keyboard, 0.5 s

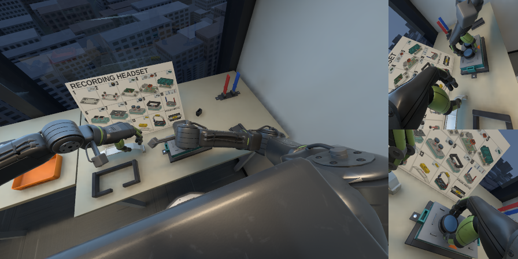R -60 546 293, 0 100 0, -24 0 97, 45, tips 15 15 124, 24 76 125, 6 75 125, -10 43 56, -22 42 51. L -234 491 236, 0 100 0, -64 0 -77, 26, tips 15 -26 124, 24 -68 125, 6 -67 125, -10 -40 66, -21 -39 60. Base. Head -20 58. Camera 623, 0 85 53, 100 0 0

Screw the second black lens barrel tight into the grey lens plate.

R> d1 r9 q57 z11 thumb 0 -5 0 index 0 5 0 middle 0 6 0 ring 1 -2 7 little 0 -2 5 L> d1
